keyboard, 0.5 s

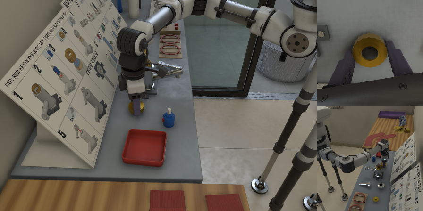R -69 553 632, 0 100 -1, 20 -1 -98, 49. Camera 575, 1 66 75, 100 -1 0

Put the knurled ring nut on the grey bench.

> f7 z19
